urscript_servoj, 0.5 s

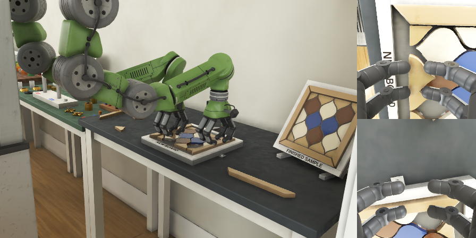R joints 10 -12 63 58 126 140 -55, 495 -271 59, 0 0 -100, -99 16 0, 26, tips 18 -21 130, 18 21 130, -18 21 130, -18 -21 131. L joints -38 9 38 63 124 143 -18, 451 -96 50, 0 0 -100, 100 0 0, 15, tips 19 16 131, 18 -15 131, -18 -15 131, -18 15 132. Torso joints 751. Base. Camera -346 -955 463, 67 69 -29, 72 -69 3
servoj([0.1733, -0.2065, 1.1056, 1.0065, 2.1964, 2.4495, -0.9580]) # right
rq_move(202) # right
set_thumb([0.018, -0.021, 0.130]) # right
set_index([0.018, 0.021, 0.130]) # right
set_middle([-0.018, 0.021, 0.130]) # right
set_ring([-0.018, -0.021, 0.131]) # right
servoj([-0.6697, 0.1499, 0.6663, 1.1053, 2.1691, 2.4875, -0.3083]) # left
rq_move(225) # left
set_thumb([0.019, 0.016, 0.131]) # left
set_index([0.018, -0.015, 0.131]) # left
set_middle([-0.018, -0.015, 0.131]) # left
set_ring([-0.018, 0.015, 0.132]) # left
set_torso([0.751])
set_base([0.000, 0.000, 0.0000])

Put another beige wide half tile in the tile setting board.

servoj([0.1728, -0.2070, 1.1050, 1.0072, 2.1969, 2.4489, -0.9569]) # right
rq_move(201) # right
set_thumb([0.018, -0.022, 0.130]) # right
set_middle([-0.018, 0.022, 0.130]) # right
set_ring([-0.018, -0.021, 0.130]) # right
servoj([-0.6681, 0.1526, 0.6409, 1.1135, 2.1914, 2.4580, -0.2876]) # left
rq_move(255) # left
set_thumb([0.019, 0.011, 0.128]) # left
set_index([0.018, -0.007, 0.127]) # left
set_middle([-0.018, -0.006, 0.127]) # left
set_ring([-0.018, 0.004, 0.125]) # left
set_base([0.000, 0.000, 0.0001])
